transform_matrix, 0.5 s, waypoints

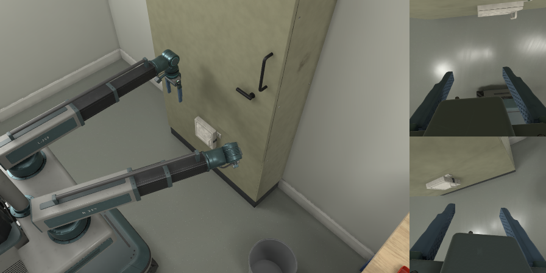R 714 -316 774, 40 34 -85, -29 -84 -47, 73. L 793 169 738, 0 0 -100, 0 -100 0, 80. Camera 81 -868 1981, 41 46 -79, 74 -68 -2
right matrix: 0.871 -0.290 0.397 0.714 -0.433 -0.835 0.339 -0.316 0.233 -0.467 -0.853 0.774; gripper: 0.073
left matrix: 1.000 0.000 -0.002 0.793 0.000 -1.000 0.001 0.169 -0.002 -0.001 -1.000 0.738; gripper: 0.080

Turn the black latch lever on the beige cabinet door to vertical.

right matrix: 0.589 -0.317 0.744 0.777 -0.776 -0.480 0.409 -0.220 0.227 -0.818 -0.528 0.850; gripper: 0.068
left matrix: 1.000 0.000 -0.001 0.793 0.000 -1.000 0.001 0.169 -0.001 -0.001 -1.000 0.739
